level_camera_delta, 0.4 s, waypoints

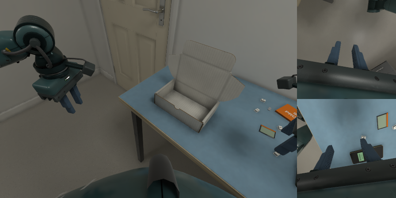R 353 331 174, 0 100 1, 70 -1 72, 65. L -228 320 285, -1 100 -1, -24 -1 -97, 28. Base. Head 4 46. Camera 460, 0 72 70, 100 0 0

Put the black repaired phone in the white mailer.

R548511488500559500536 L500500500 B500500500
